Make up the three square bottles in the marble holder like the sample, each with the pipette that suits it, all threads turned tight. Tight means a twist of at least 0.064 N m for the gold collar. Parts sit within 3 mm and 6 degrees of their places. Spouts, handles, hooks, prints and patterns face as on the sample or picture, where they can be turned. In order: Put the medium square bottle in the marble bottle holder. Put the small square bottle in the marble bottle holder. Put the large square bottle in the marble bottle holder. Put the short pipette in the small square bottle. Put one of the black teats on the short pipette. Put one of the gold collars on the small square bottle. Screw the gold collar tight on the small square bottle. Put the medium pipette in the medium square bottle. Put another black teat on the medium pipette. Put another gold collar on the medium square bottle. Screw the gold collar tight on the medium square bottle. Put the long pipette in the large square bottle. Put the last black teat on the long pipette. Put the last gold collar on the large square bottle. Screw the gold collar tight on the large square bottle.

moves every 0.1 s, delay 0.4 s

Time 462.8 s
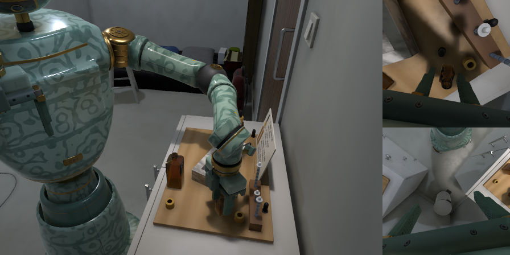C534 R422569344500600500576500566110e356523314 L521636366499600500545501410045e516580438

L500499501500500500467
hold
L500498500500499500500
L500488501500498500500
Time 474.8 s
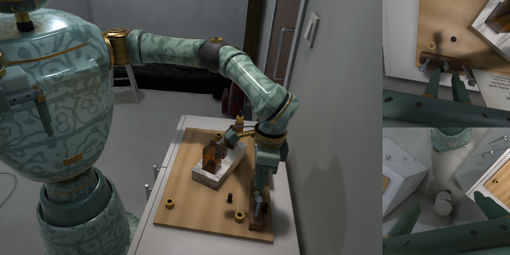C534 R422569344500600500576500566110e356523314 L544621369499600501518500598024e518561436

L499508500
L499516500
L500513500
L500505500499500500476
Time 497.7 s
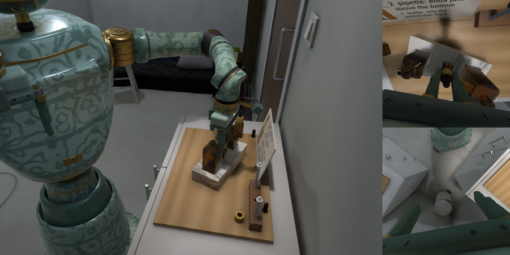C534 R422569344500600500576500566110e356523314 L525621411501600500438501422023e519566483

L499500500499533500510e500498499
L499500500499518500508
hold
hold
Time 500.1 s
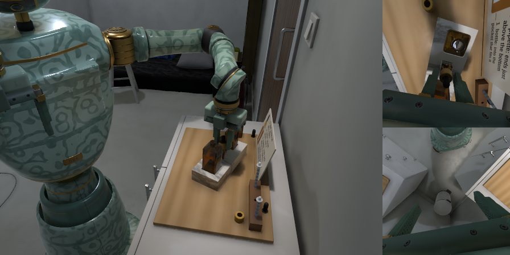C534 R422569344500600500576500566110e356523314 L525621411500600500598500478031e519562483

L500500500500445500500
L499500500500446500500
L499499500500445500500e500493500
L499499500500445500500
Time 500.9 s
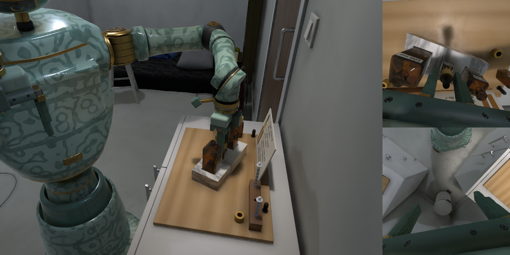C534 R422569344500600500576500566110e356523314 L525621411501600500523500597031e519559482

hold
hold
L499500501500500500469
hold
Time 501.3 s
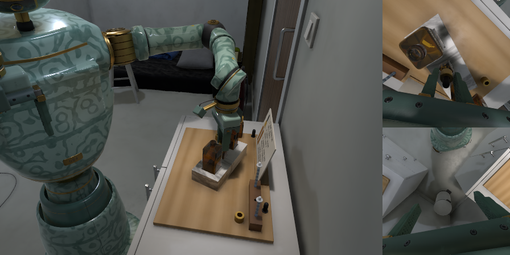C534 R422569344500600500576500566110e356523314 L525621411500600500472500596031e519558482

hold
hold
hold
hold
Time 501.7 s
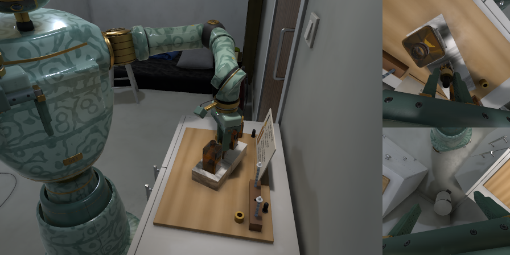C534 R422569344500600500576500566110e356523314 L525621411500600500472501596023e519558483

L500499500500513500500
L500499500500528500500
L500500500500541500500
L499500500500550500500
L499500500500554500500
L500500500500555500500e500501500
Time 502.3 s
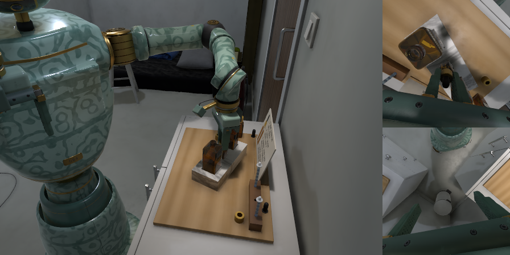C534 R422569344500600500576500566110e356523314 L525621411500600500491500600023e519559483

L500500500500555500500
L500500500500555500500
L500500500500556499500
L500500500499555499500
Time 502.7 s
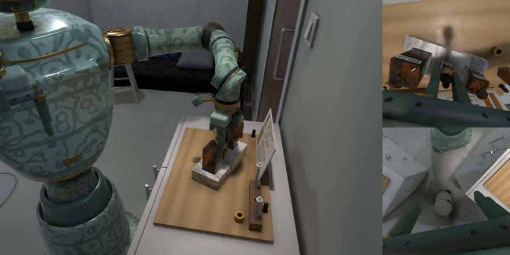C534 R422569344500600500576500566110e356523314 L525622411500600500564500577023e519560483

L500500500499555500500
L500500500500556500500
L500500500500555499500
L500500500499555499500
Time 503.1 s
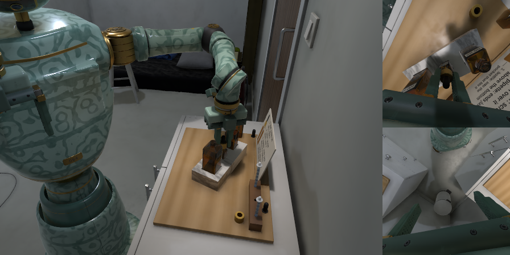C534 R422569344500600500576500566110e356523314 L525622411500600500600500505023e519562483

L500500500499555500500e500500501
L500500500500555500500
L500500500500555499500
L499500500499556499500
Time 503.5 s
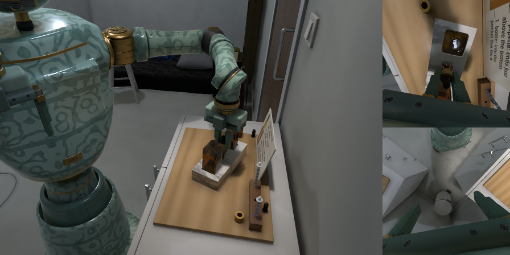C534 R422569344500600500576500566110e356523314 L525622411500600500563500422023e519564483

L500500500499556500500
L500500500499553500500
L499500499500539500500
L499500499500526500500
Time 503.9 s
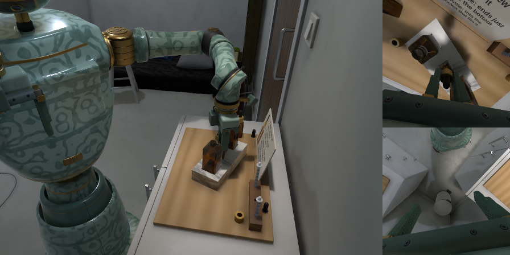C534 R422569344500600500576500566110e356523314 L525622411500600500495500400023e519565483

L499500500499519501500
L499499500499518501500
L499500500499518500500
L499500499500521500500
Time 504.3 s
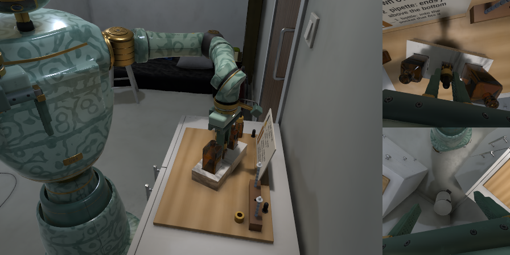C534 R422569344500600500576500566110e356523314 L525622411501600501439501421023e519567482

L499500499500534500500
L499500500499545501500e500499500
L499500500499543501500
L499500500499533500510
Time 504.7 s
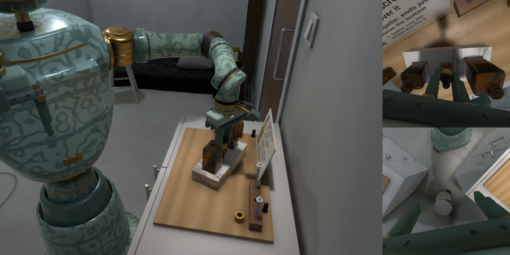C534 R422569344500600500576500566110e356523314 L525622411501600501418501442023e519567483

L499500500500519500508
L500499500500504501500
L500499500500488501500
L500499500500475500500
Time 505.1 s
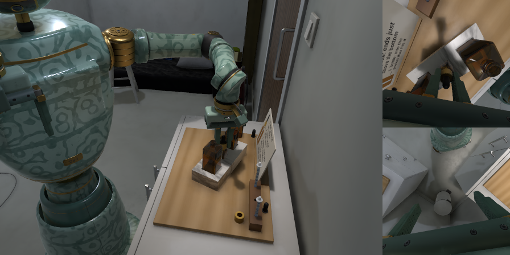C534 R422569344500600500576500566110e356523314 L525622411501600500400501498033e519568483

L500500501500462500500
L500500501500452500500
L500499500500447500500
L499499500500447500500
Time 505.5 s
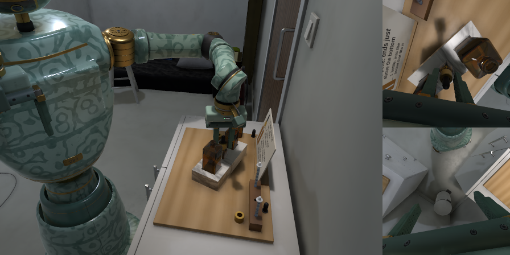C534 R422569344500600500576500566110e356523314 L525622411500600500401500485031e519568483

L499500500500448500500
L500499500501447500500
L500499501501447500500
L500499500500447500500
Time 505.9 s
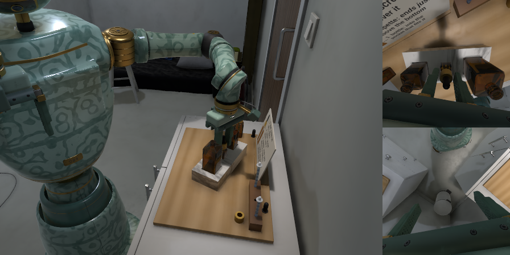C534 R422569344500600500576500566110e356523314 L525622411500600500438500422031e519566483

L499500500500448500500
L499500500500449500500
L500499501500457500500e500494500
L500499501500468500500
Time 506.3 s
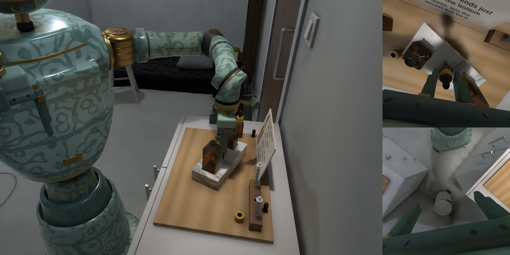C534 R422569344500600500576500566110e356523314 L525622411500600500512500401031e519565483

L500499500500482500500
hold
hold
L499500500500500500469
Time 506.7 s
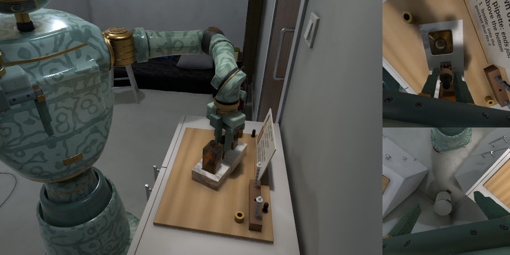C534 R422569344500600500576500566110e356523314 L525622411500600500569500428031e519563483

hold
hold
hold
L500499501500504500500
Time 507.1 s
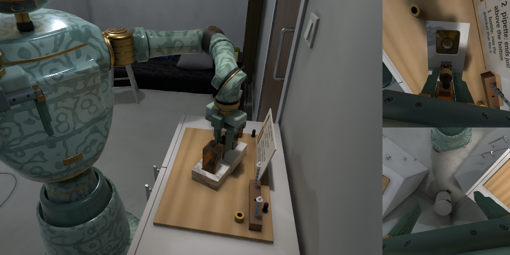C534 R422569344500600500576500566110e356523314 L525622411500600500573500432023e519563483

L500500501500523500500
L499500500500543500500
L499500500500552500500
L500500500500554500500
